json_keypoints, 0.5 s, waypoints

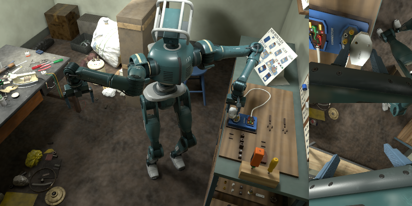R 164 -571 345, 0 0 -100, 0 100 0, 110. L 316 312 101, 2 1 -100, -65 -76 -2, 49. Base. Camera 1193 -546 1253, -68 25 -69, 35 94 0
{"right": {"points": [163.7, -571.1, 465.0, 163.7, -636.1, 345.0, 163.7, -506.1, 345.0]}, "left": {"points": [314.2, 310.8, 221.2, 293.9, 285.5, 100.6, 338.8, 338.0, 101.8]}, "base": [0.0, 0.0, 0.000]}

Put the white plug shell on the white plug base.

{"left": {"points": [332.5, 333.9, 217.5, 315.4, 312.3, 97.0, 353.9, 357.2, 98.0]}, "base": [-0.1, 0.1, 0.000]}
